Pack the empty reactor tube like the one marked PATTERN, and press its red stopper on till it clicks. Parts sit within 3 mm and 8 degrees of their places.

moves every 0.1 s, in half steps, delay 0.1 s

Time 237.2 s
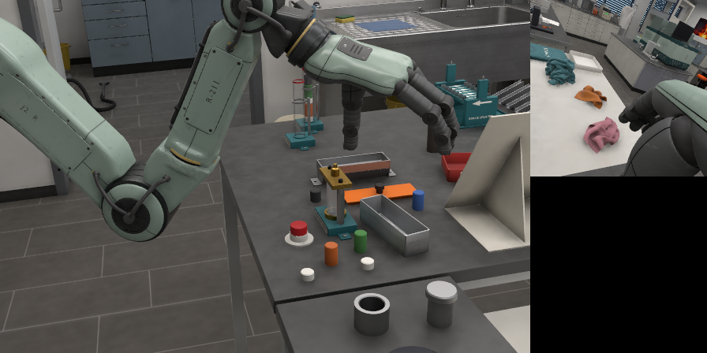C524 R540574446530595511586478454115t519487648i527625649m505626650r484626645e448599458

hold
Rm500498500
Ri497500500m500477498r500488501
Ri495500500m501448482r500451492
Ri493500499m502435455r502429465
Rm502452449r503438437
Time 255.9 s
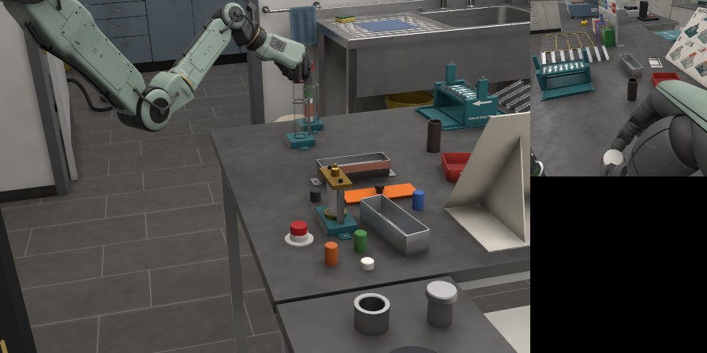C524 R517611666523582552591500459008t521538649i521576650m508554576r486552568e427602583

R501502502t500499500i500500499
R501502502500500500500t500499500i500500499
Rt500499500i500501500
Rt500499500
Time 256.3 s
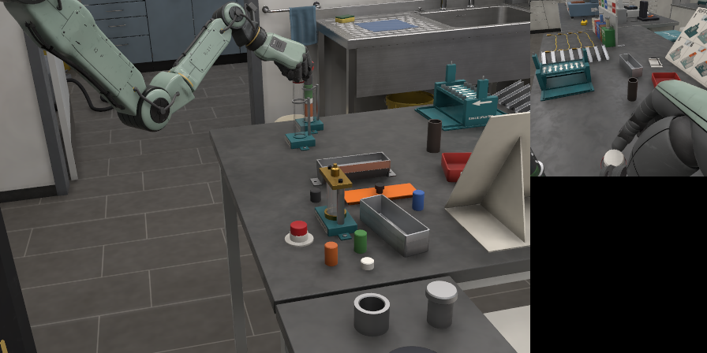C524 R517611666523582552591500459011t521536649i521577650m508554576r486552568e427602583

R500498500t500497500i500503500
R502482499t500492500i499507500m500499503r500498503
R500468500498500501500t499490500i498510500m500499507r500497507
R494468506488500507500t499489499i499511500r500497508
R487476513477498512500t499490499i499511500m500500507r500498508
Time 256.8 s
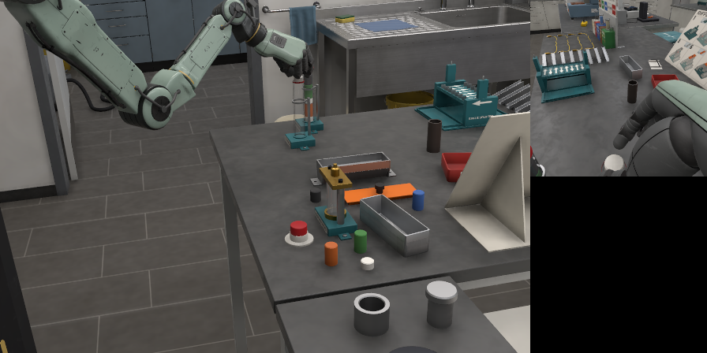C524 R517607666523583552591501459020t521529649i520584650m508553579r486550570e428601585

R484486517470498516500t500491500i500509500m500500507r500499505
R484496517468500517500r500500504
R483498518468500517500t500496500i500502500
R482498516468498517500
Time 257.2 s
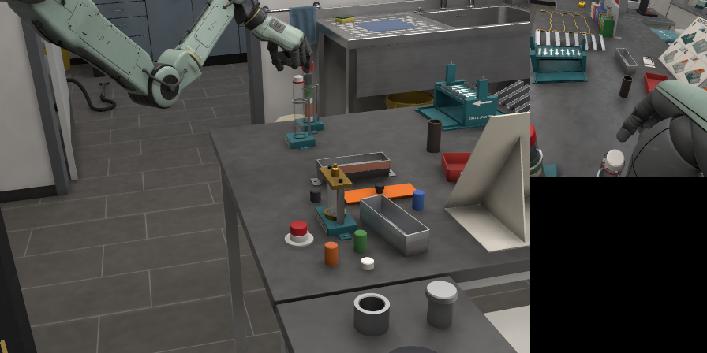C524 R514605668513593534591502459037t520518649i519596650m508553588r486548579e432591595

R482498516472498515500m500500501
R481500514477500512500
R488500507487500506500
R497500502
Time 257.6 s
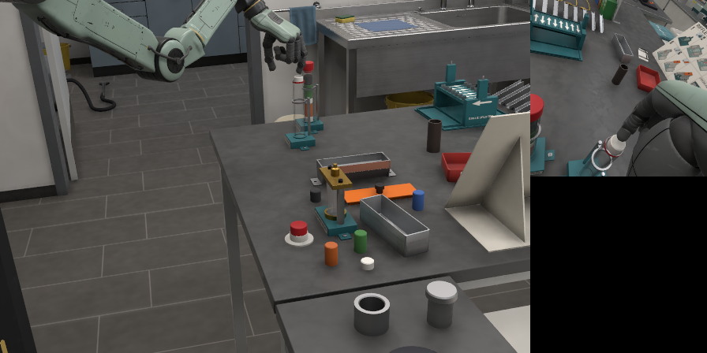C524 R509605671501599513591504459039t520516649i519596650m508553589r486549580e435579605

hold
hold
hold
R501504502
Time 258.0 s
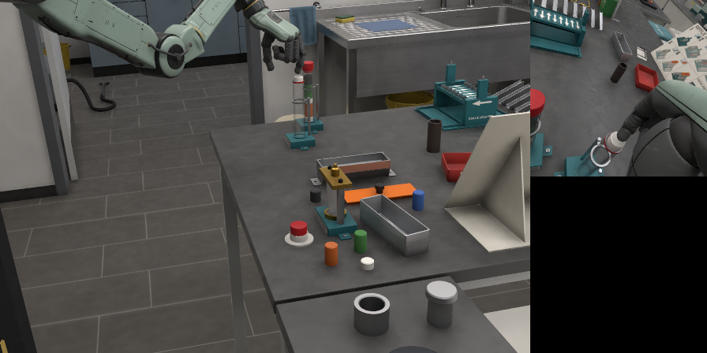C524 R509605671501599511591504459039t520516649i519596650m508553589r486549580e435578606

R503508501
R502510499498500501500
R501512497499500503500
R499514498
